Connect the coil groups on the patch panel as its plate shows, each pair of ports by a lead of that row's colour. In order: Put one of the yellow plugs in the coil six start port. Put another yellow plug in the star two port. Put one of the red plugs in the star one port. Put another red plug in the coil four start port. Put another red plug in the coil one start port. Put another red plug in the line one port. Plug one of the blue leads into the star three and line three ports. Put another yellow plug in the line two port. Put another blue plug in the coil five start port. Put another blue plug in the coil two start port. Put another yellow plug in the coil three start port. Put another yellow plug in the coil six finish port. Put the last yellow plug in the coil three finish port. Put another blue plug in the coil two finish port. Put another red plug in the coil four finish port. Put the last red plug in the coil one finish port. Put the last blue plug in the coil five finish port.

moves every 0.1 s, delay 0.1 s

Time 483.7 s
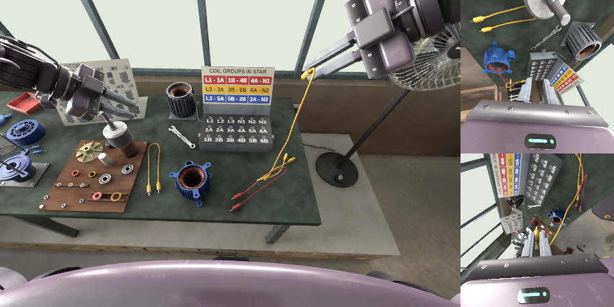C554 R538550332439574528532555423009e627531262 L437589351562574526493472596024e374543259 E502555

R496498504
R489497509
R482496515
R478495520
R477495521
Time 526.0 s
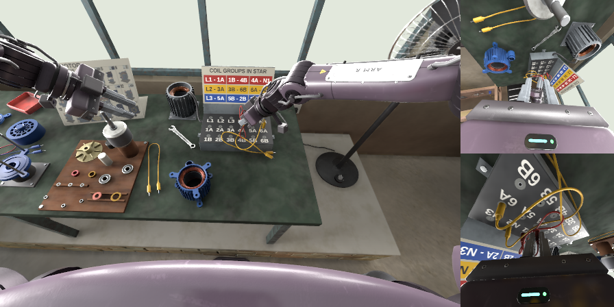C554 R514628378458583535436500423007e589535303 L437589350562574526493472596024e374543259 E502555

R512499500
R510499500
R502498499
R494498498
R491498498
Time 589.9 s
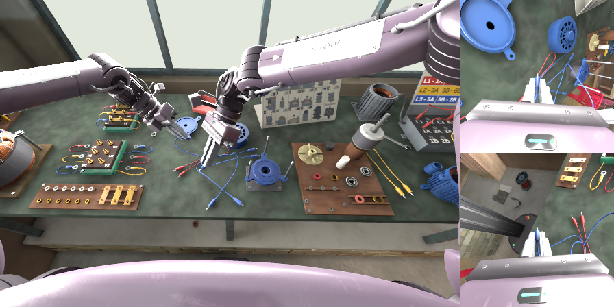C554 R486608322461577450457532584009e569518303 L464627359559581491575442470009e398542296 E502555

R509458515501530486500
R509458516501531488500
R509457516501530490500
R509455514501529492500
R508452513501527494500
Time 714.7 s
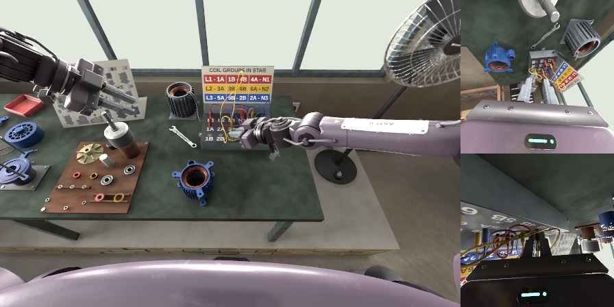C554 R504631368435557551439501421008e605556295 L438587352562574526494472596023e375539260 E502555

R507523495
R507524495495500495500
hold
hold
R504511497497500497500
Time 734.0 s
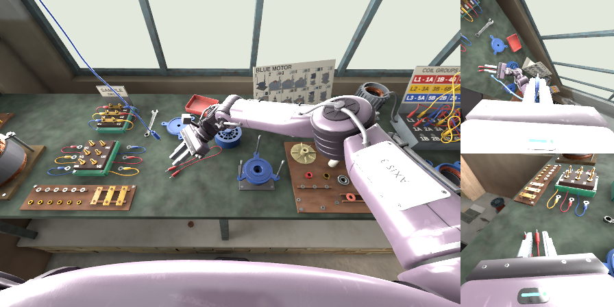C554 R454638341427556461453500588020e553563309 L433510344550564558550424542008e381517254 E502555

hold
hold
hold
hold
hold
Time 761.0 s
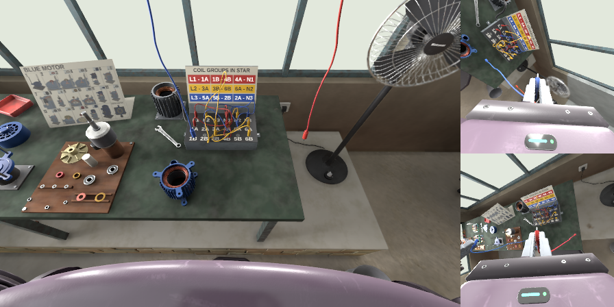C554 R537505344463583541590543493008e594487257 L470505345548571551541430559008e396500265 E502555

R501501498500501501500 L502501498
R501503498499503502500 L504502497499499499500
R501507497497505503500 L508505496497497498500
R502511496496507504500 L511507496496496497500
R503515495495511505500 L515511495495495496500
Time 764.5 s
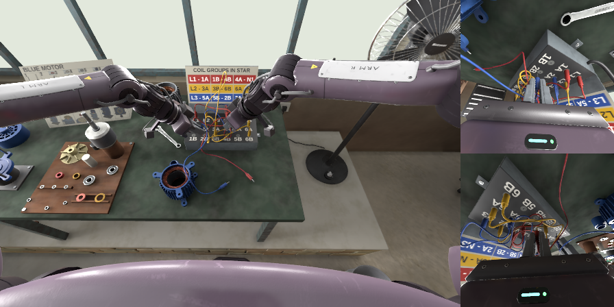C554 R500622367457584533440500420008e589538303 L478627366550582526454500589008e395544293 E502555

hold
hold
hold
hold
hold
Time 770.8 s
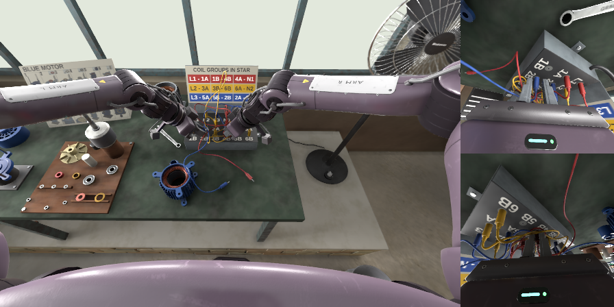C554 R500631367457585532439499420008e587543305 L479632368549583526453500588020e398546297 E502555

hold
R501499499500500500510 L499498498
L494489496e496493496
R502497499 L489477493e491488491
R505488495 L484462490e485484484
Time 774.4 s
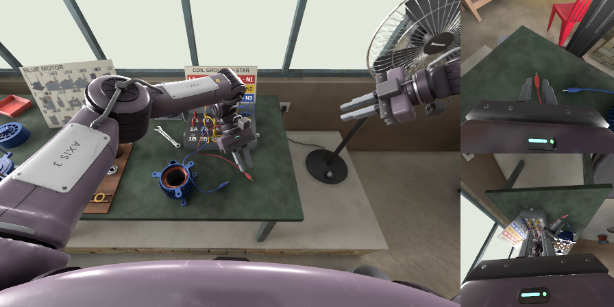C554 R576587346440574531486528405018e632540249 L516638334536572440414500449020e454557314 E502555

L502513491
L502515492
L500513494
L500508496
hold
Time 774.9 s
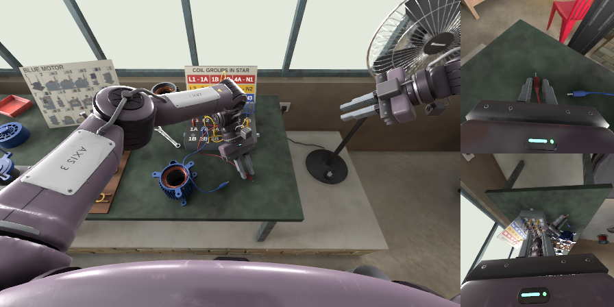C554 R576587346440574531486528405018e632540249 L518645331535572440414499449020e455561314 E502555

L499500498
L499500498500500500480
hold
hold
hold
hold
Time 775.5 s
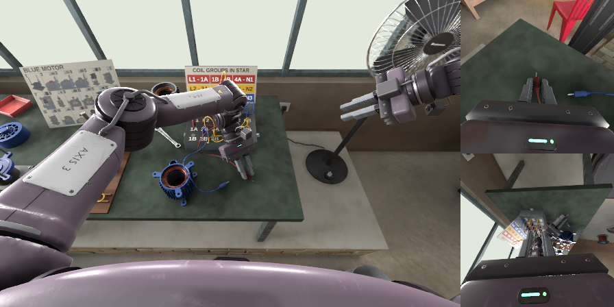C554 R576587346440574531486528405018e632540249 L518645331535572440414499449011e456562314 E502555

hold
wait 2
R499499499500500500503 L498490498501501499500
L497478500503502498500
L494463504507504494500
R497499498500499499500 L489452506511507491500
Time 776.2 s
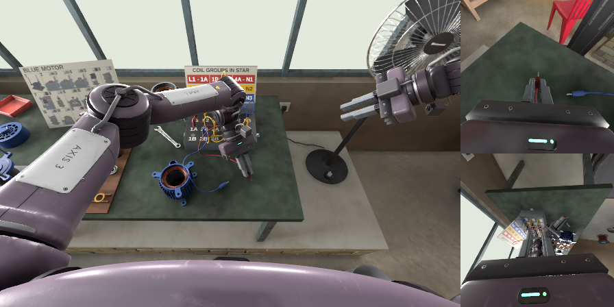C554 R576587346440574531486528405018e632540249 L518641331536573441414502450009e452559314 E502555

R488503495501498496500 L483449510516510489500
R478508492502497493500 L478452512520512487500e453470496
R466514489502495489500 L473457513523514486500
R456518486502492486500 L469463515525516486500
R452521485502491485500 L465472517528518486500
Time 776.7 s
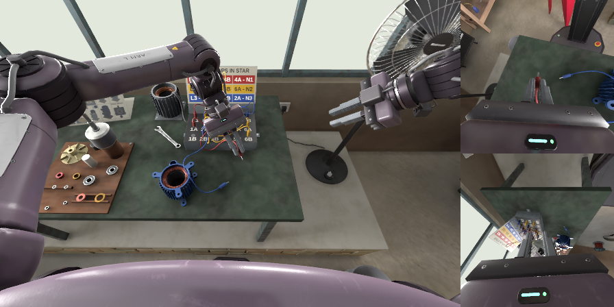C554 R567591343446579529494531405021e631539251 L508616337542581459410534474009e426545312 E502555

R452521485501491486500e483478535 L463480518530519487500
R452520485501491486500e477474540 L461486519531519489500
R453520485501491485500 L460491519531519491500
R452520484500490486500 L460495519532519493500e461499470
R452520484499490486500 L460497519533519494500e465501468
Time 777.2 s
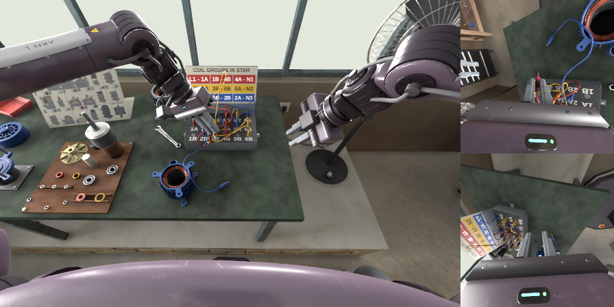C554 R541603335466591523519531407021e621527271 L488606348552585490421552531009e401539299 E502555

R453520485499490486500 L462500520533519496500e469504469
R453520485499490486500 L465507522534518497500e476510472
R453522484498490486500 L474520524533516499500e482513479
R454523485498489487500 L483533524529514501500
R459529487497489487500 L493538521522510501500
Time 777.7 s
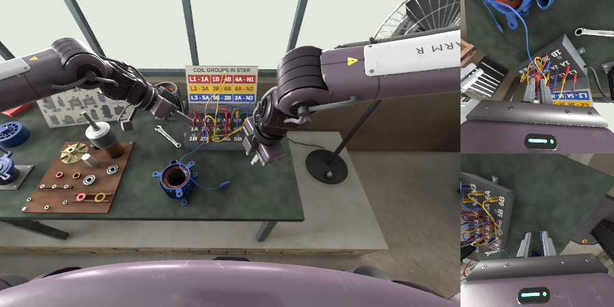C554 R516614327488598516543520412021e590517296 L470609360560577522443521580009e385543283 E502555

R465535488497490487500 L499537516514506501500
R472539489497490489500e436518514 L503528509508503501500
R480540492497492491500 L504518503
R488531494498494494500 L503507500501501500500
R494519496499496496500 L503501498
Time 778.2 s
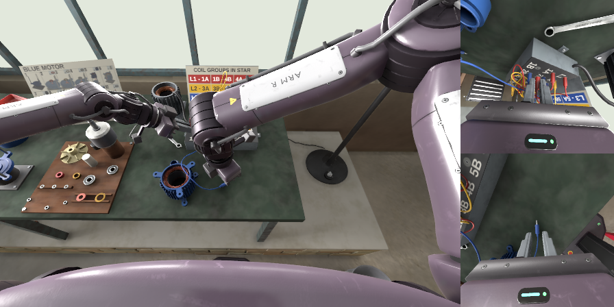C554 R498634322508599510561503421021e555525306 L468626368562571533453500588009e386550284 E502555

R498508498
R500502499
hold
hold
hold
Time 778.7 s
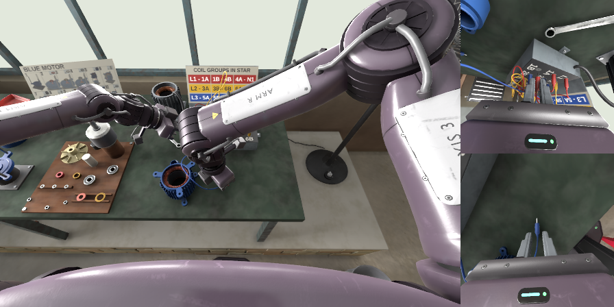C554 R496639321511599509564500423021e549529307 L468627368563571533453500589009e386550284 E502555

hold
R502499499 L502499500
hold
L502499500
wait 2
R502504500500502500497 L500501499
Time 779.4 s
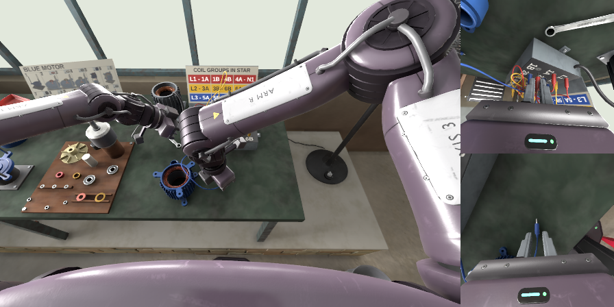C554 R496639321511599509564500423021e549529307 L469627368563571533454500589009e387550285 E502555

R504509502500504500500 L500503499501499499500
R504513502500504501500 L501504499
R503513502500503501500 L501504499500500500500
R502510500 L500505499
R501507499500500500482 L499507498
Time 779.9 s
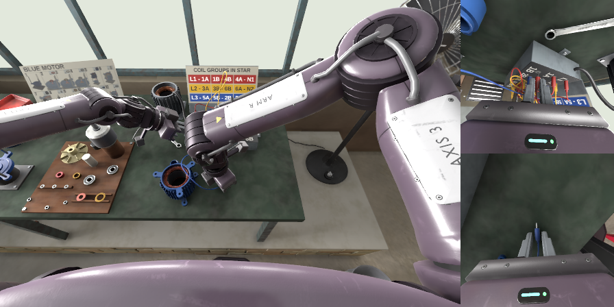C554 R497645322511599508560500420018e550532308 L469629368563570534453500588009e387551285 E502555

hold
R501502500
L499503499
R502502501500499500500
R506502504500492500500
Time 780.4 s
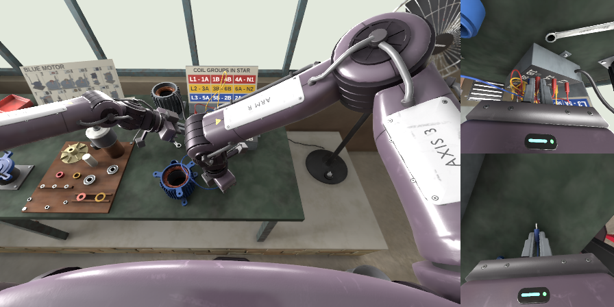C554 R497646323511599508560500420009e549534309 L469630368564569534453500588009e387552285 E502555

R511502508500484501500
R516502512500477501500e512490499 L499501499499500502500
R519502514500472500500e511488498
R521502515501470500500e512487497
R520502515501471500500e514491498
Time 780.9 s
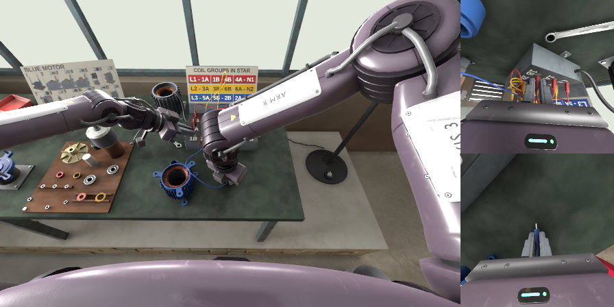C554 R503646328507599511586500448009e553529308 L469630368563570533454500589009e387552286 E502555

R518502514500474500500e518501501
R515502511500479499510e517505502
R510502506501489500500e509503501
R504502501501496500500
R502502500
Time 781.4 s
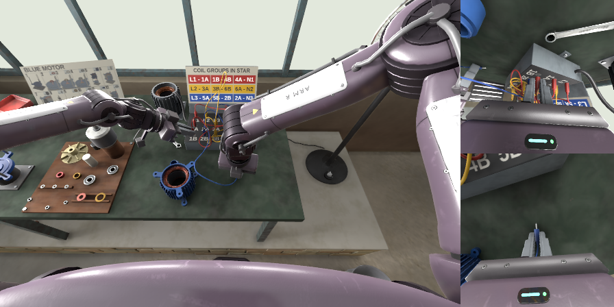C554 R509646333502599514598501482009e561527308 L469630368563570533454500589009e387552285 E502555

L499501499
hold
R500499499501501500500
R500498499507500499500
R501497499513500498500e495501500
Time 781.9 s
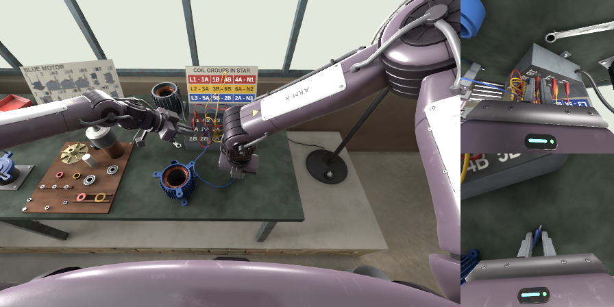C554 R510647333503599516598500482019e561527307 L469630368563570533454500589009e387552285 E502555

R501496500518500497500e493507502
R501496500521500496500
R501496500522500496500
R501496500522501495500e471513501
R501495500522501496500e472522502
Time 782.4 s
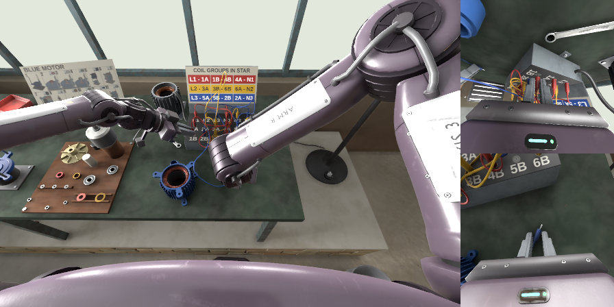C554 R510645333509586550598500482019e554528308 L469630368563570533454500589009e387552285 E502555

R501496500521500496500
R501496500518500496500
R500497499514500497500
R500498499508500499500
R501499499503500500500
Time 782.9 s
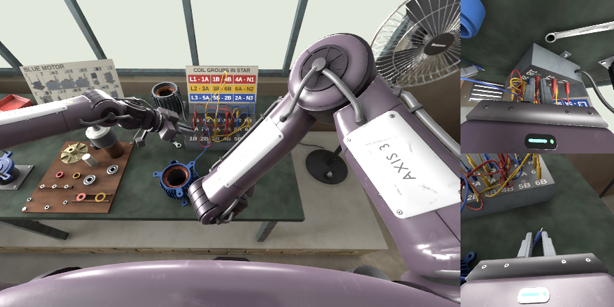C554 R510643333514565575598500482019e537538307 L469630368563570533454500589009e387552285 E502555

R502499500
hold
R500500499500501500508 L499502499
R500499500499508500500 L498506498499499502500
R501499501497515501500 L497512498498499504500
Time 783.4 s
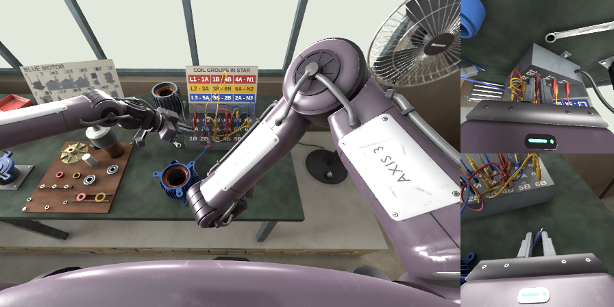C554 R510643334515564575598500480019e535539306 L469630368563570533454500589009e387552285 E502555

R501499501497516501500 L495519496497500505500
R501499501499512500500e491502497 L493524495496500506500
R500500500500506500500 L492524495
hold
hold
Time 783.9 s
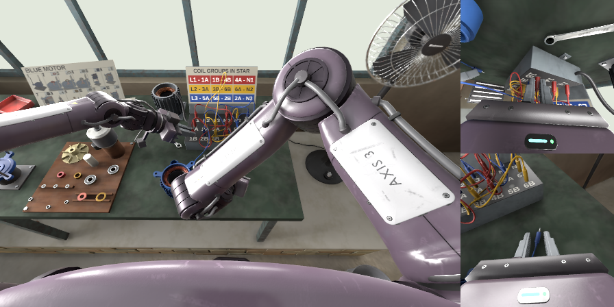C554 R510643335530566569592500460027e532542307 L468632370563571533454499589009e388553288 E502555

hold
hold
hold
R500500502
R499500503
hold
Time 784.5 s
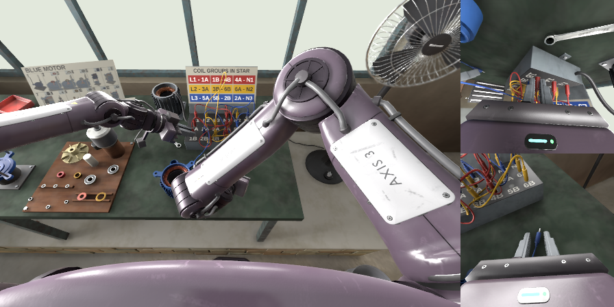C554 R510643336529566569592500460027e532542307 L468632370563570533454499589009e388553288 E502555

hold
hold
L497511497497498504500
L500501498499498502500
L501499499499499501500
L501498499
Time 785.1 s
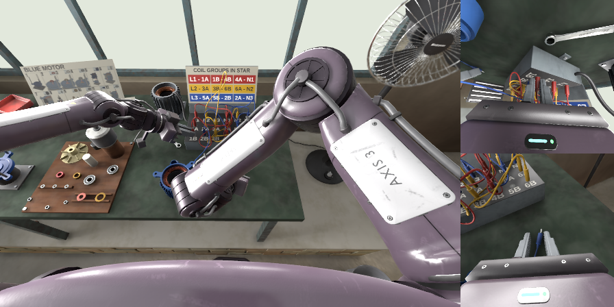C554 R510643335530567568592500460027e532541305 L469632368563571533453500588009e387553286 E502555

hold
hold
R502505497499499500500 L500498499501500500511
R503510496498498501500
R503507497498499501473
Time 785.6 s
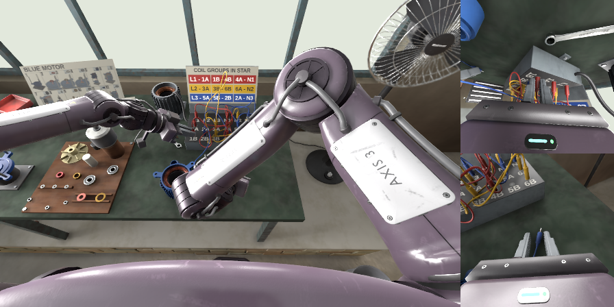C554 R510644334529567568592500461027e533541305 L469632368562571533453500588009e388553286 E502555

R501502498 L501498499
R500500498500500500500
hold
hold
hold
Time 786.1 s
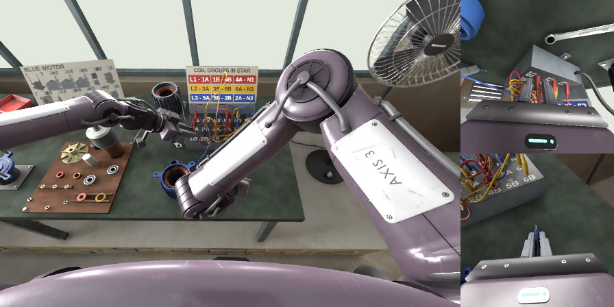C554 R510645334528568568592500462009e533542306 L469631368562571533453500588020e388553286 E502555

hold
hold
hold
R502491499500501502500 L493491495
R502480499501503505500e507483500 L485480491
R501468501504509513500e509468497 L479465487e486485479
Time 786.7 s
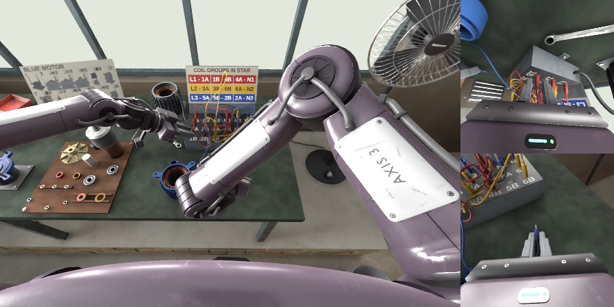C554 R511643334527569567592502461009e534541306 L467629367562571533453500588020e387552284 E502555

R500462503506516521500e513459494 L477455485500501501500
R500466506507522528500e521464496 L475451485502504503500
R501474509507524532500e527476499 L475452485505509504500
R501479511506525533500e525478497 L473455484508514506500
R500481510506526533500e527484498 L470458482511517508500
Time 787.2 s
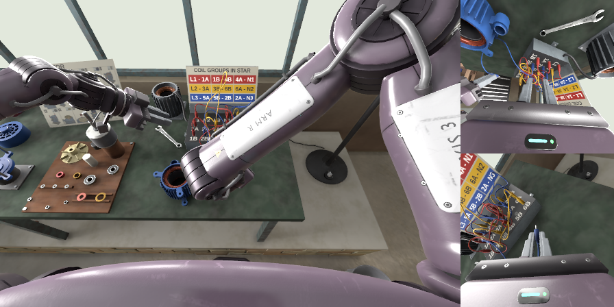C554 R511626337518572567561545435009e544523304 L453605360562572532461493592020e379545270 E502555

R500484510505526533500e532495502 L468461481511518508500
R501487510504526533500e535501504 L471465482510518507500
R502491512503527533500e535505504 L479473487508514505500
R502495512502527534500e535510503 L487483492505509504500
R502498512501527534500e538518504 L495492496
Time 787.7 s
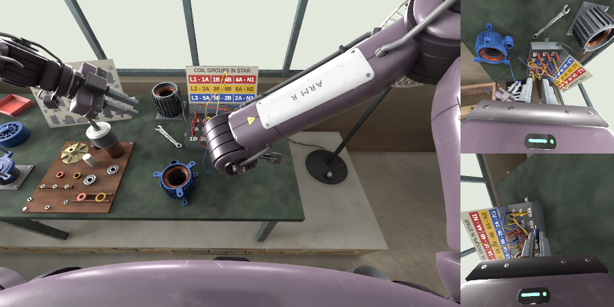C554 R511619344506574567487567427009e561520305 L438588351562574527491473596020e375543260 E502555

R503501512500526533500
R503503513499527533500
R502505513498527533500
R502506514497526532500
R502507517496525531500e526521496
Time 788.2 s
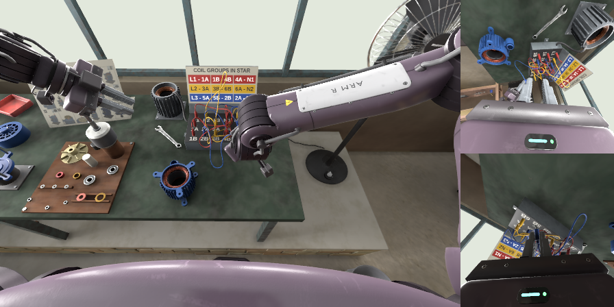C554 R511621351493575566419535452008e580531305 L438587351561575526493472596020e375542259 E502555

R501508521497520525500
R499509524497514518500 L500499499
R498508524498508511500
R499505521
R499502514500501501500
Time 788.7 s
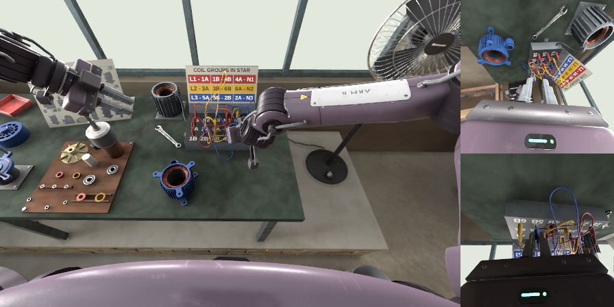C554 R511626364485575565403500477008e589540304 L437587351561575526493472596020e375542259 E502555

R500501508
R500499503
hold
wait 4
R502499498
hold
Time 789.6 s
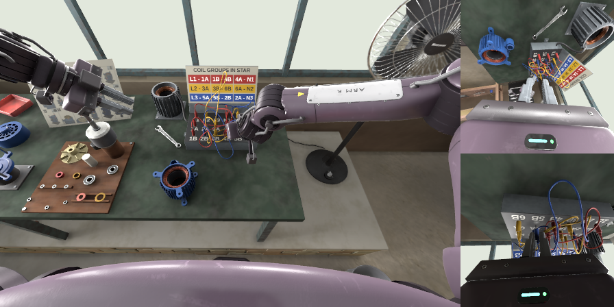C554 R510626367485575565402500478008e588542305 L437587351561575526493472596020e375542259 E502555

hold
hold
R499502500501500504500e501500500
R499503501501500506500e505503499
R500504500500500504500
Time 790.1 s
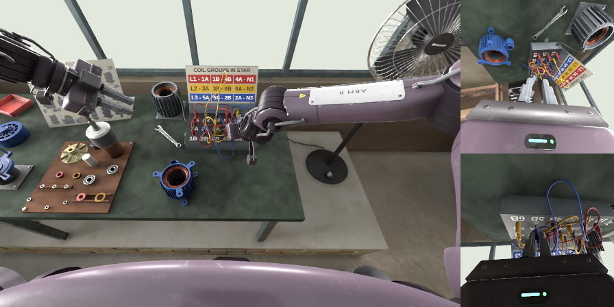C554 R510627368482574565403496478008e590542304 L437587351561575526493472596020e375542259 E502555

R500505499
R500506498
R501507498
R501505498499500500500
hold
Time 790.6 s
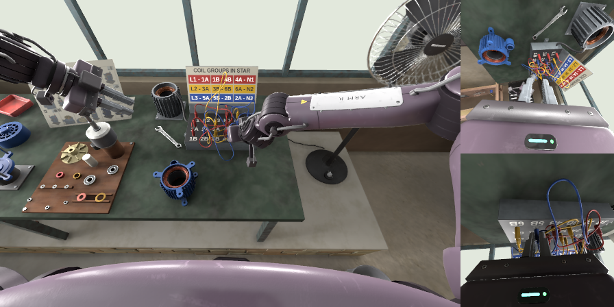C554 R510630368481573566403495478008e590544304 L437587351561575526493472596020e375542259 E502555

hold
R501507497497500499500
R501512496495499499500
R502519493493499499500
R503523490493500498500e492506503
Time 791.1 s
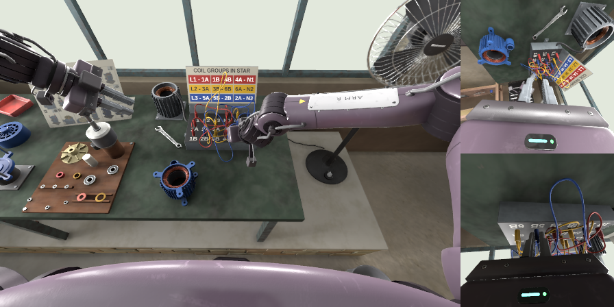C554 R510631368482575563403495478008e589545305 L437587351561575526493472596020e375542260 E502555

R503524490493499498500e493507504 L501500500
R503525490
hold
hold
R502512495494499499500
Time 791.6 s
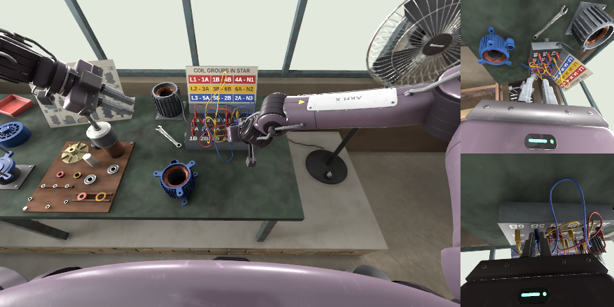C554 R510631369482574565402495479009e589545306 L437587352561575526493472596020e375542261 E502555

R501501499497499499500
R500499500498499500500
hold
hold
hold
